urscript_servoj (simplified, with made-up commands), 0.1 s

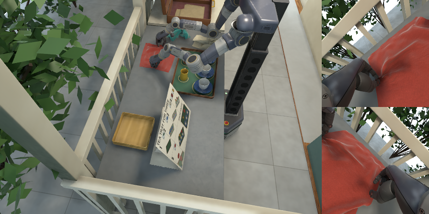R joints -7 27 4 69 3 -59 -8, 605 -139 20, 1 0 -100, 98 18 1, 10, tips 15 28 124, 15 64 125, 6 44 74, -10 40 66, -21 39 59. L joints 27 63 -101 67 33 -48 63, 609 110 15, 0 0 -100, -100 3 0, 0, tips 15 -40 124, 16 -55 125, 6 -45 63, -10 -43 56, -22 -42 51. Torso joints 631. Base. Camera 356 1351 1270, 9 -56 -82, -99 -16 0
right: servoj([-0.1293, 0.4702, 0.0682, 1.2117, 0.0540, -1.0307, -0.1373])
right: rq_move(227)
right: set_thumb([0.015, 0.028, 0.124])
right: set_index([0.015, 0.064, 0.125])
right: set_middle([0.006, 0.044, 0.074])
right: set_ring([-0.010, 0.040, 0.066])
right: set_little([-0.021, 0.039, 0.059])
left: servoj([0.4640, 1.0948, -1.7609, 1.1620, 0.5798, -0.8361, 1.1081])
left: rq_move(255)
left: set_thumb([0.015, -0.040, 0.124])
left: set_index([0.016, -0.055, 0.125])
left: set_middle([0.006, -0.045, 0.063])
left: set_ring([-0.010, -0.043, 0.056])
left: set_little([-0.022, -0.042, 0.051])
set_torso([0.631])
set_base([0.000, 0.000, 0.0000])

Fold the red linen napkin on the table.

right: servoj([-0.1296, 0.4663, 0.0684, 1.2170, 0.0536, -1.0256, -0.1346])
right: rq_move(215)
right: set_thumb([0.015, 0.026, 0.124])
right: set_index([0.015, 0.067, 0.125])
right: set_little([-0.021, 0.039, 0.060])
left: servoj([0.4629, 1.0935, -1.7616, 1.1588, 0.5799, -0.8342, 1.1076])
left: set_thumb([0.016, -0.048, 0.121])
left: set_index([0.017, -0.049, 0.122])
left: set_middle([0.006, -0.044, 0.063])
left: set_little([-0.021, -0.042, 0.051])
